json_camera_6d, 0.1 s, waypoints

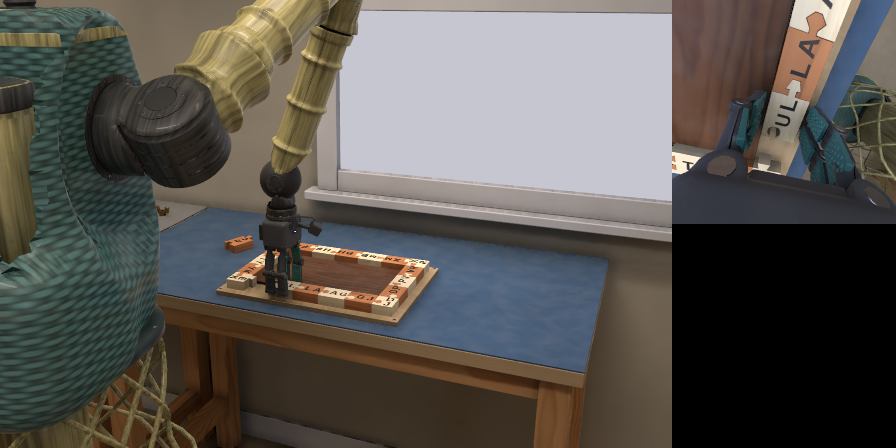R -113 125 1597, 1 95 32, -41 30 -86, 55. Base. Camera 678, -1 -95 -33
{"arm": {"position": [-0.113, 0.125, 1.597], "rotation": [0.914, 0.125, -0.386, -0.406, 0.299, -0.863], "gripper": 0.055}, "base": [0.000, 0.000, 0.000]}

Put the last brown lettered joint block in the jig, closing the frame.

{"arm": {"position": [-0.118, 0.097, 1.596], "rotation": [0.911, 0.127, -0.391, -0.411, 0.301, -0.860], "gripper": 0.055}, "base": [0.000, 0.000, -0.001]}
